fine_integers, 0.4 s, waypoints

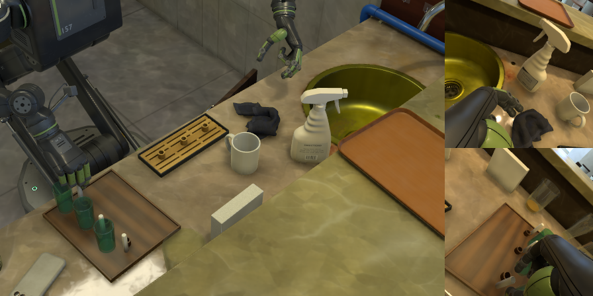R 455 -294 82, -1 0 -100, 100 8 -1, 12, tips 15 27 124, 15 66 125, 6 43 74, -10 40 66, -21 40 59. L 533 302 142, 0 -81 -59, -94 -20 28, 64, tips 15 -7 124, 24 -86 125, 6 -86 125, -10 -40 66, -21 -39 60. Base. Camera 1336 -747 1153, -48 51 -71, 71 70 2
45475,-29375,8176,-21233,-23116,72,1238,1535,2730,12438,1532,6595,12526,628,4340,7392,-974,4017,6614,-2112,3953,5902,53292,30158,14234,18752,-13066,6662,6398,1477,-736,12406,2381,-8619,12544,640,-8649,12502,-993,-4016,6620,-2140,-3905,5958,0,0,0

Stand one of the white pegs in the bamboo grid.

45514,-29351,6058,-21237,-23131,53,385,1441,3307,12438,1536,5975,12534,615,4352,7399,-975,4017,6552,-2085,3955,5904,53293,30150,14236,18747,-13063,6664,6441,1483,-772,12403,2378,-8638,12543,634,-8579,12504,-999,-4080,6579,-2090,-3914,5894,-1,2,2
